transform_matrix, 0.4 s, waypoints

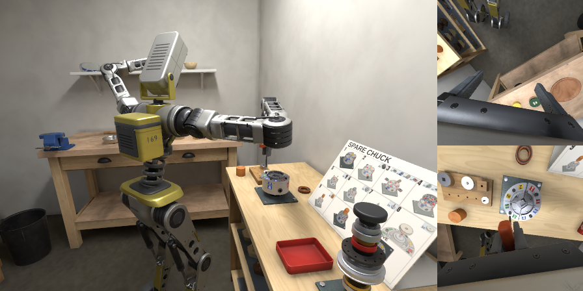R 310 -369 192, -3 1 -100, -39 -92 0, 15. L 331 316 410, 0 0 -100, 0 100 0, 110. Base. Camera -552 -799 509, 74 60 -28, 62 -78 -3
right matrix: 0.922 -0.387 -0.025 0.310 -0.387 -0.922 0.007 -0.369 -0.026 0.003 -1.000 0.192; gripper: 0.015
left matrix: -1.000 -0.001 0.000 0.331 -0.001 1.000 -0.001 0.316 0.000 -0.001 -1.000 0.410; gripper: 0.110
base: 0.000 0.000 0.000

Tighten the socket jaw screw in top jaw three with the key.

right matrix: 0.913 -0.406 -0.027 0.310 -0.406 -0.914 0.007 -0.369 -0.027 0.004 -1.000 0.165; gripper: 0.000
